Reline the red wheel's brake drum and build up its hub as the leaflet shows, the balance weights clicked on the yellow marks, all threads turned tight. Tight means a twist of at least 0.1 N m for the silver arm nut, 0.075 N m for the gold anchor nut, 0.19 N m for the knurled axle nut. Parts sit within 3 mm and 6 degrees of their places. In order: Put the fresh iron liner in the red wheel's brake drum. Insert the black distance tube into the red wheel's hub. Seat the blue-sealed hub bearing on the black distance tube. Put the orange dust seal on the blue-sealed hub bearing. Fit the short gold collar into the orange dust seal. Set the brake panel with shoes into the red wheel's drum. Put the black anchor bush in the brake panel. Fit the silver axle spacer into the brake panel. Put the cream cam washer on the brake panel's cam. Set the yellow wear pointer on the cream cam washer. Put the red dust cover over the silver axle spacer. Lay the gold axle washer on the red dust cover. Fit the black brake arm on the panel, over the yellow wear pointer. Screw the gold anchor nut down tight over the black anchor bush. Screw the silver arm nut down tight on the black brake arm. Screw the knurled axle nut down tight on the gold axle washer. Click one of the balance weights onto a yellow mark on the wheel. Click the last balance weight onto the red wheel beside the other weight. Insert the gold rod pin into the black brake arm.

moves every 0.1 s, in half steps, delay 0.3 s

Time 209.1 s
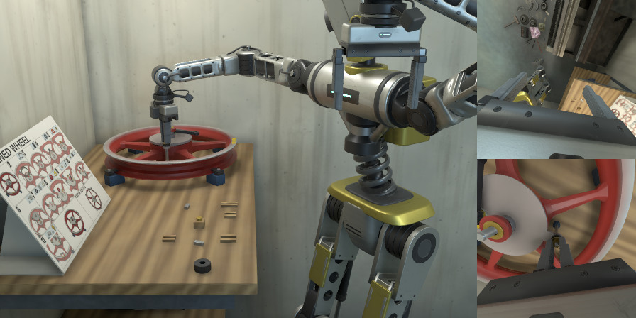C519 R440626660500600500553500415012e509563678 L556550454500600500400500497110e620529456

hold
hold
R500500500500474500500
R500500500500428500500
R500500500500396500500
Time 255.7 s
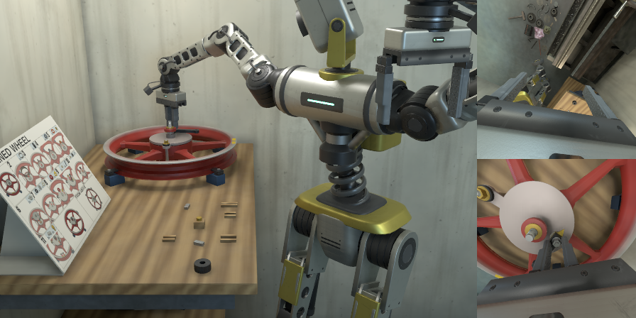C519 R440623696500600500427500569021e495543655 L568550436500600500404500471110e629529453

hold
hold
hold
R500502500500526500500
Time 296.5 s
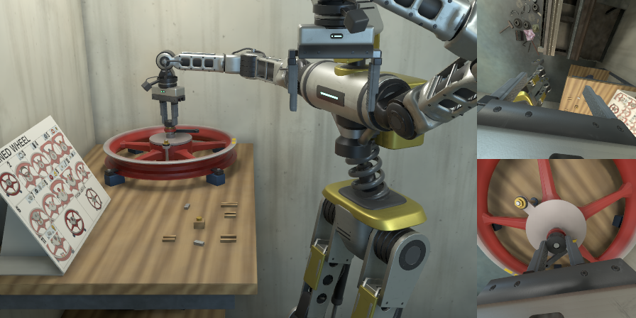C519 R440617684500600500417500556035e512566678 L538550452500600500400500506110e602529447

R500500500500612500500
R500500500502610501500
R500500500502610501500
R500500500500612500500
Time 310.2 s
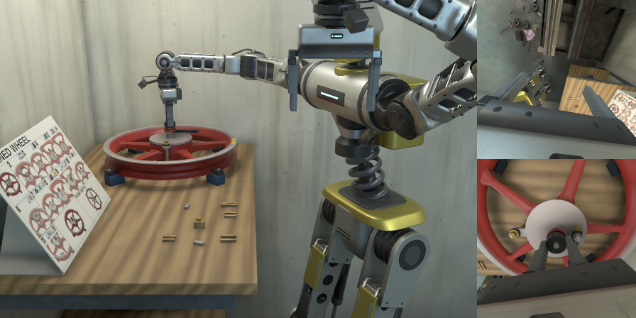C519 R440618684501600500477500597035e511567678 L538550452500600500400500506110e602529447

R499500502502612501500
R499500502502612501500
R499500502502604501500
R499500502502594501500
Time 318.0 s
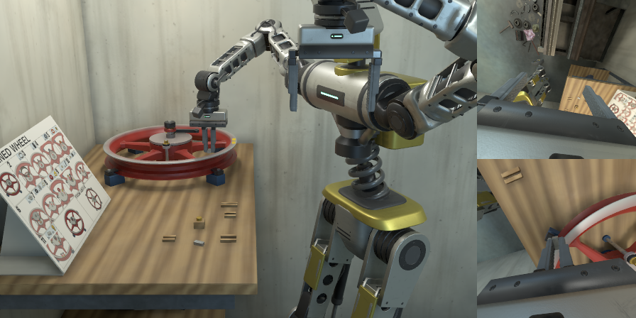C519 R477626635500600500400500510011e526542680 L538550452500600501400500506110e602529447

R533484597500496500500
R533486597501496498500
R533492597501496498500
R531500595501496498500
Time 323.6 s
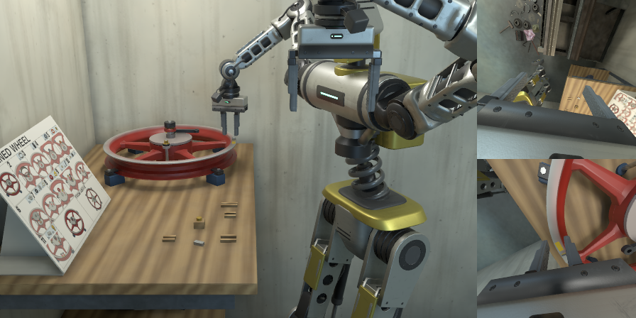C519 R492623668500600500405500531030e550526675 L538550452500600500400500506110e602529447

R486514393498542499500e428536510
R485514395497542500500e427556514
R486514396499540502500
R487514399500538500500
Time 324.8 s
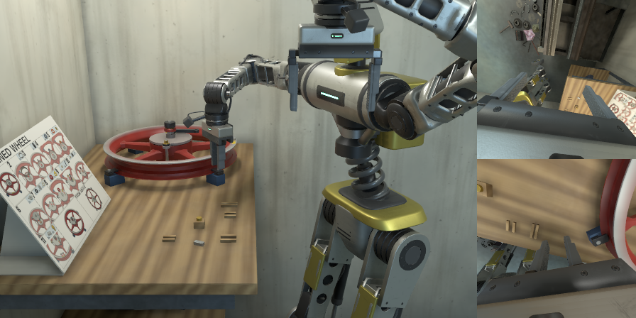C519 R484631610500600500453500588030e511575677 L538550452500600500400500506110e602529447

R488512395500538500500e430536403
R488512395500540500500e434516404
R486514396500540500500e442500405
R485514395499540502500e448490408
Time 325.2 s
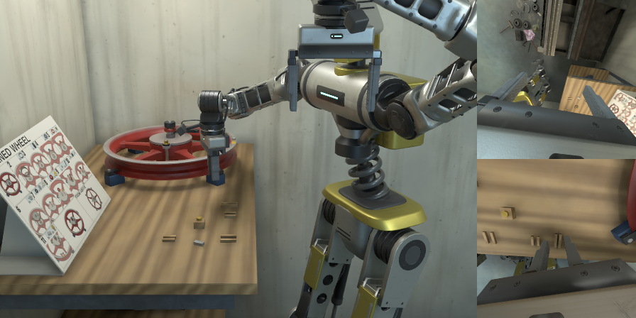C519 R481633592500600500475500597030e498597660 L538550452500600500400500506110e602529447

R486514393499540502500e455482408
R488516395498540499500e466488405
R485520398497540500500
R485526403497540500500
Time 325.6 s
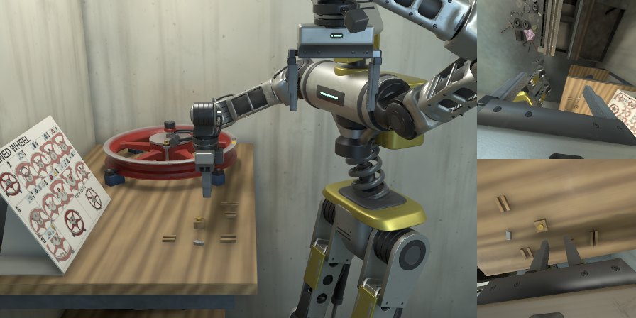C519 R478636568500600501505499600030e484598638 L538550452500600500400500506110e602529447

R489528414500536500500
R494528442500524500500
R496524470497514500500
R498518490497508500500
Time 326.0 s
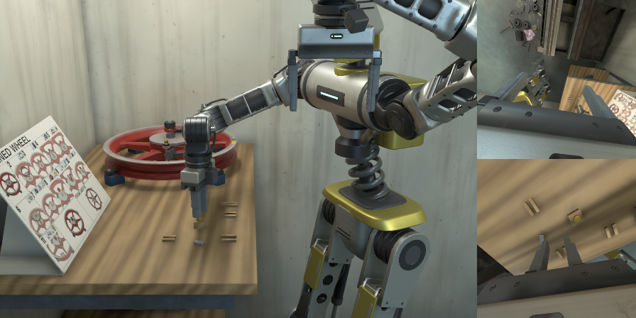C519 R475640548500600500531500595030e479598617 L538550452500600500400500506110e602529447

R501512498
hold
R500504500
hold
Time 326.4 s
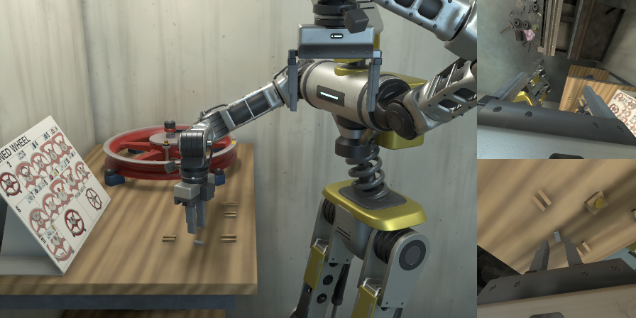C519 R474645538500600501547499588030e480600609 L538550452500600500400500506110e602529447

hold
hold
hold
hold
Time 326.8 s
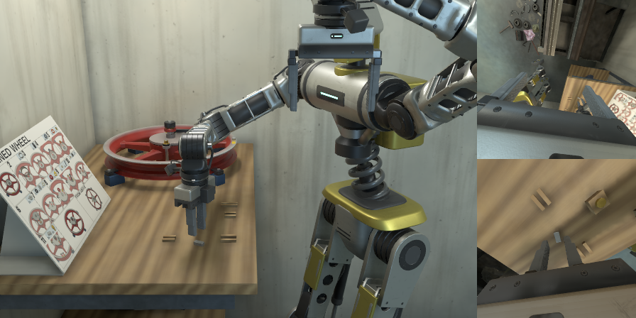C519 R474646538500600500547500588030e481601609 L538550452500600500400500506110e602529447

R503510500500498500500
R504522501500496500500
R504530501500496500500
R503534500500496500500
R503528500
R501518498
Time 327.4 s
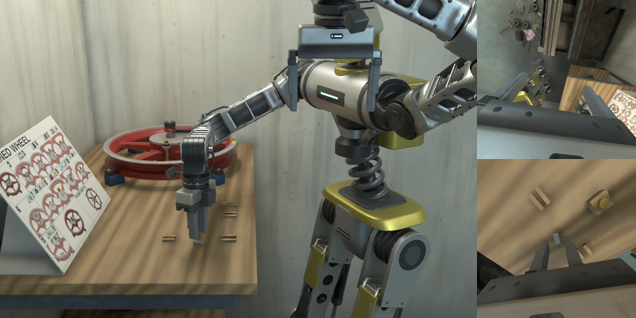C519 R475649538500600500546500589030e481602609 L538550452500600500400500506110e602529447

R500508500
hold
hold
R500500500500500500470
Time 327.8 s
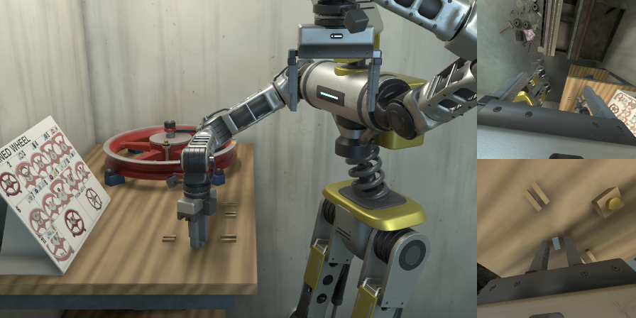C519 R475655537500600500544500590030e482604609 L538550452500600500400500506110e602529447

hold
hold
hold
hold
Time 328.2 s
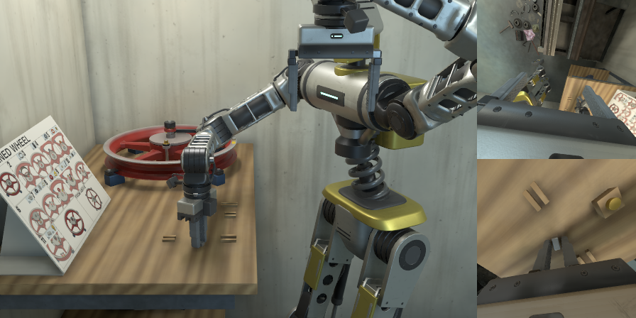C519 R475655538500600500544500590011e482604609 L538550452500600500400500506110e602529447

hold
R502478501500502500500
R501458508500504500500
R504448538500512500500
R510448574500520500500
R513458595500522500500
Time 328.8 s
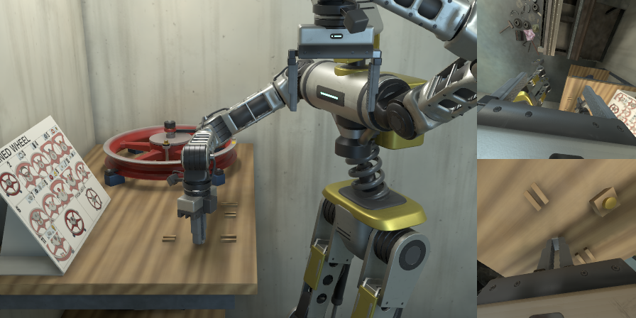C519 R475652538500600500545500589011e482603609 L538550452500600500400500506110e602529447

R514470604501524498500e502470602
R515476605501524498500e508462607
R515480608501524498500e523468609
R515484608501524498500
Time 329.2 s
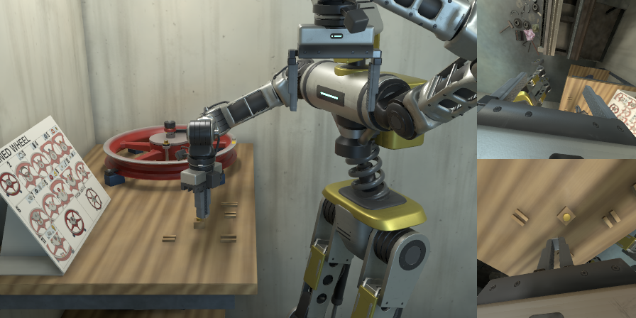C519 R477642554499600500557501582011e481600623 L538550452500600500400500506110e602529447

R515484608501524498500
R515484608501524498500
R515484608500524500500
R515484608500524500500
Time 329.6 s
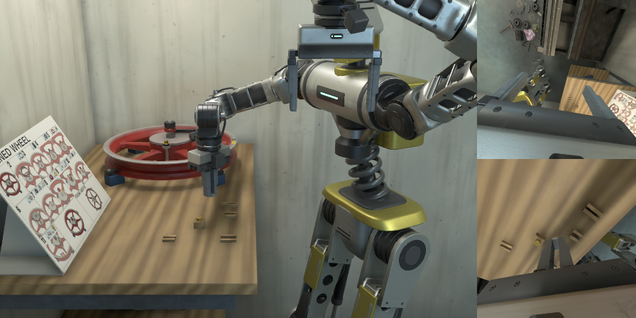C519 R480638575499600500570501572011e486593646 L538550452500600501400500506110e602529447

R515484608501524498500
R514484607501522498500
R514484607500522500500
R515484608500524500500
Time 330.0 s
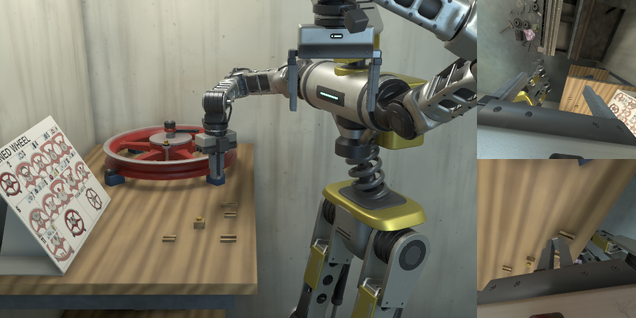C519 R484634599499600500582501557011e500580669 L538550452500600501400500506110e602529447

R515484608501524498500
R513484608501524498500
R513484608500524500500
R515484608500524500500
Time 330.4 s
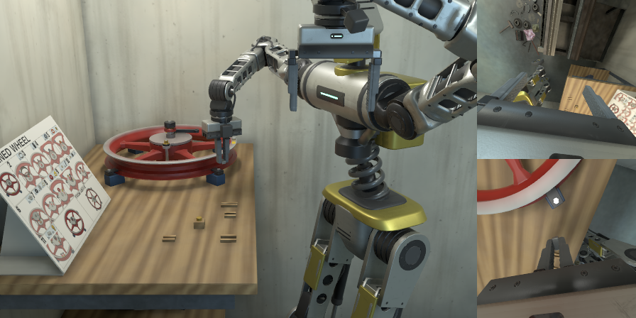C519 R488630625500600500592500540011e523556682 L538550452500600501400500506110e602529447

R515484608500524500500e579462488
R514486610501524498500e566478491
R514490607503524500500
R514496604502522501500
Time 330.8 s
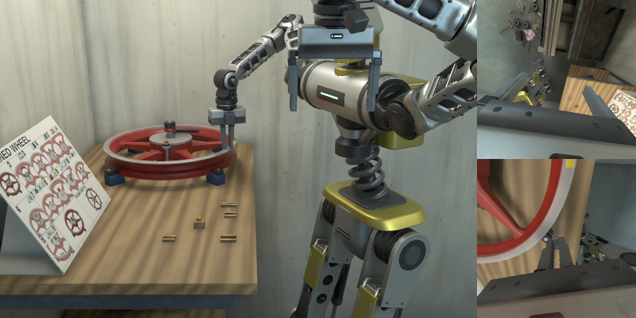C519 R491627649500600499597500522011e544538681 L538550452500600500400500506110e602529447

R513504595500520500500
R509514566501516498500
R504520532501510498500
R501516511
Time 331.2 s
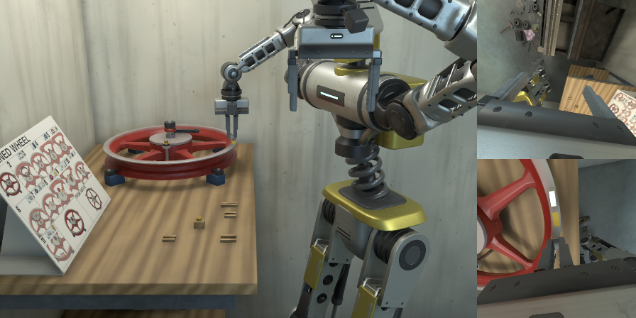C519 R494625672500600499600500505011e556534679 L538550452500600500400500506110e602529447

R500510503
R500506500
hold
hold
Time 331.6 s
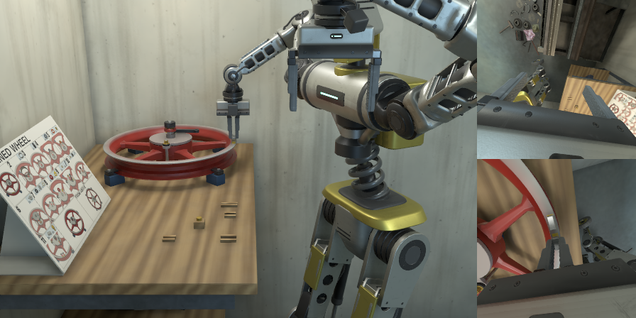C519 R495629679500600500600499499011e556535680 L538550452500600500400500506110e602529447

R500502497
hold
R500500500
hold
hold
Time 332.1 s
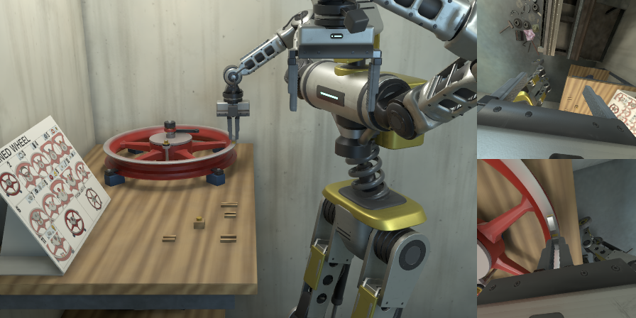C519 R495629679500600500600500499011e556535680 L538550452500600500400500506110e602529447

hold
R498504499
R500508497
R500508497
R500506500
R500506500
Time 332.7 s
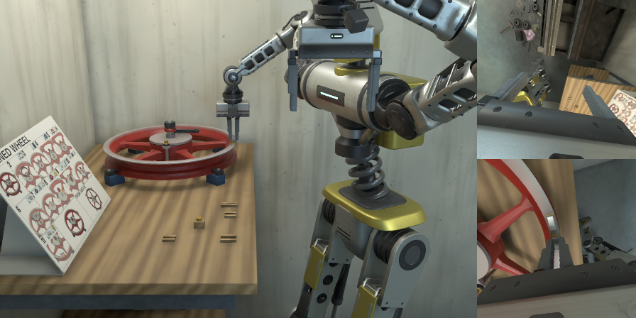C519 R495630679500600500600500499011e555535680 L538550452500600500400500506110e602529447

R500506500
R500508500
R500510500
R500516500
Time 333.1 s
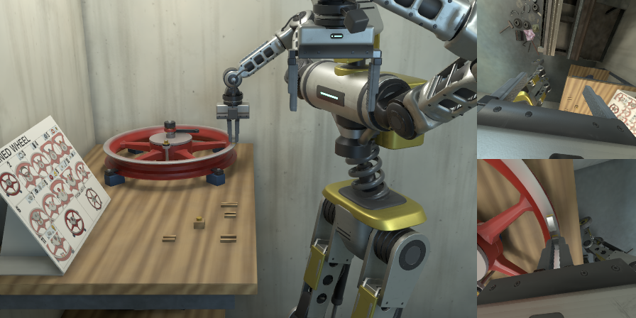C519 R495631679500600500600499499011e554536680 L538550452500600500400500506110e602529447

R500518500500500500500
R500518500e499510504
hold
hold
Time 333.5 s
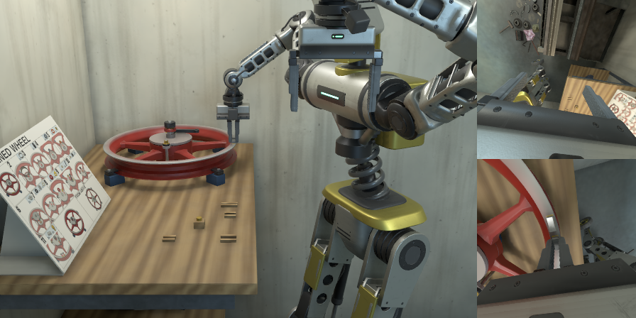C519 R495632679500600500600500499011e554536680 L538550452500600501400500506110e602529447

R501512498
R501504498
R500500497
R500496497
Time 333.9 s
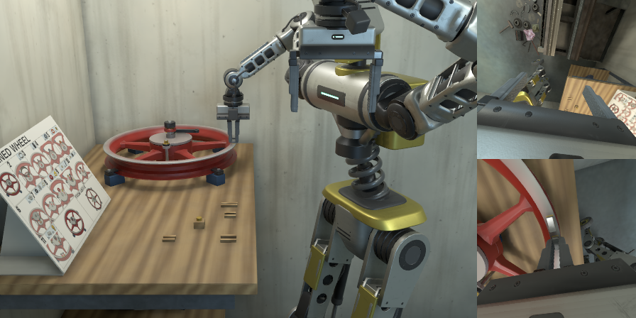C519 R495632679500600500600500499011e555537680 L539550452500600501400500506110e602529447

hold
hold
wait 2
R501500498500500500510
R500500497500500500509
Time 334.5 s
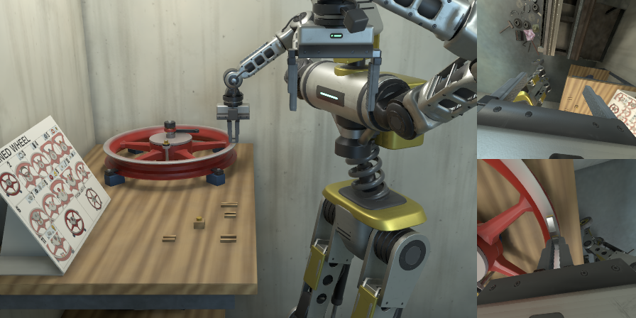C519 R495632679500600500600500499011e555536680 L538550452500600500400500506110e602529447

R500500500
hold
hold
hold
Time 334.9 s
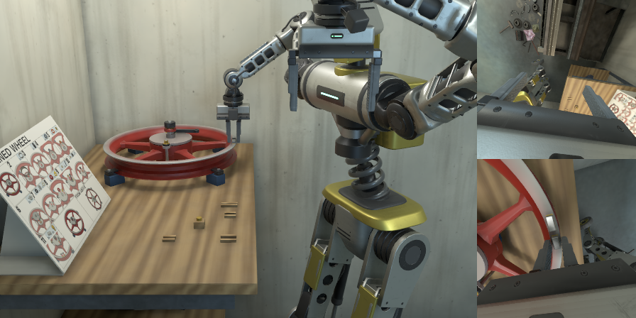C519 R495632679500600500600500499020e555536680 L538550452500600500400500506110e602529447

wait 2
R498480499500498500500
R498460490500494500513
R494458458500482500500
R487468423500468500500
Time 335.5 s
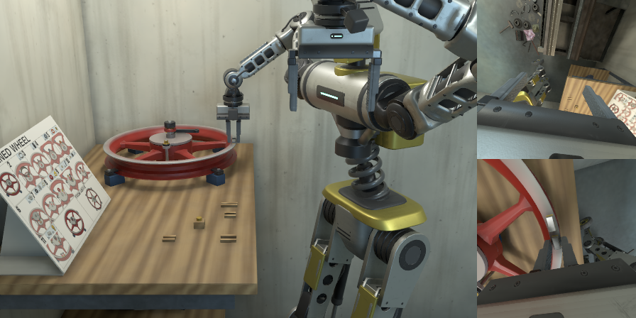C519 R495632679500600500600500499020e555536680 L538550452500600500400500506110e602529447

R481484405500462500500e476508506
R481498397498460499500
R480506394498460499500
R480512394500460500500
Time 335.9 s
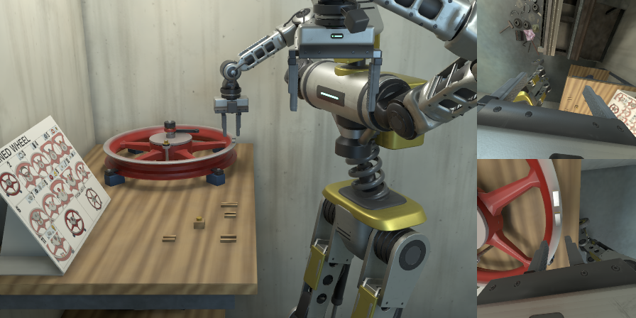C519 R493623667500600500599500516033e556534679 L538550452500600500400500506110e602529447

R479514395500460500500
R479514395499462502500
R479514395499462502500
R480512394498460499500
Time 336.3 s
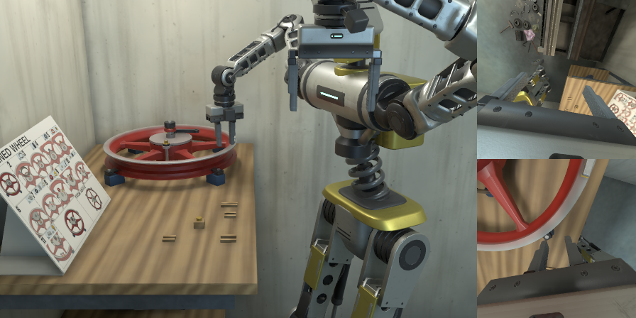C519 R488625644500600501589500545033e544539682 L538550452500600500400500506110e602529447

R480512394498460499500
R479514395500462500500
R479514395499462502500e402622437
R479514392499460502500e409604422
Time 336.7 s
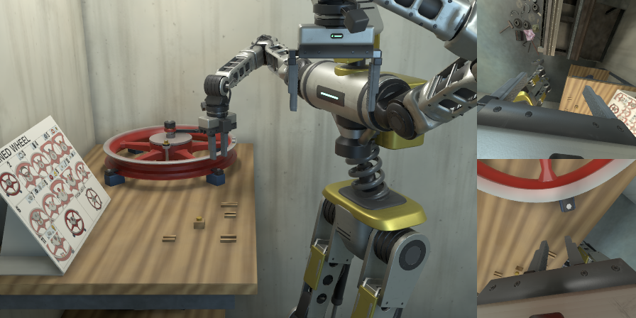C519 R484628620500600500571500570033e522555682 L538550452500600500400500506110e602529447

R480514394500460500500
R482514392500460500500
R482516392499460502500
R482520395499460502500
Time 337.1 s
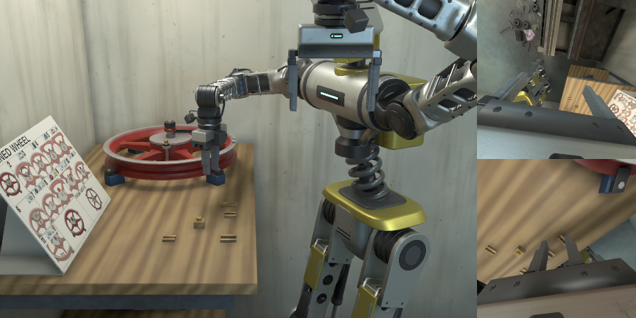C519 R479631597500600500547500588033e500580669 L538550452500600500400500506110e602529447

R481524402500462500500
R483526412500466500500
R490528438499474502500
R493526468497484500500
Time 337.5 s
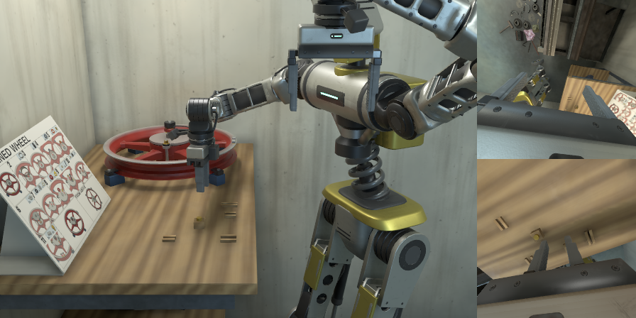C519 R475635574500600500519499598033e486594647 L538550452500600500400500506110e602529447

R498518487
R500510497499498502500
R500506500
hold
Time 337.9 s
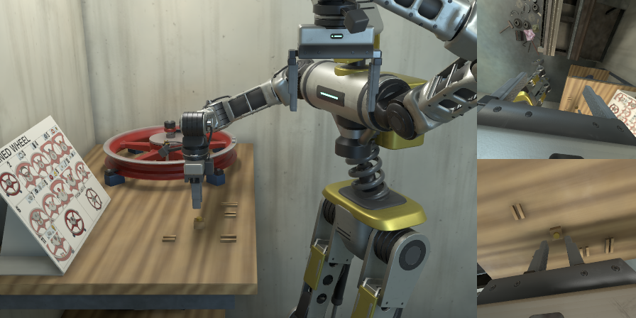C519 R472640563501600500502500600033e482598633 L538550452500600500400500506110e602529447

R499502502
hold
hold
hold
hold
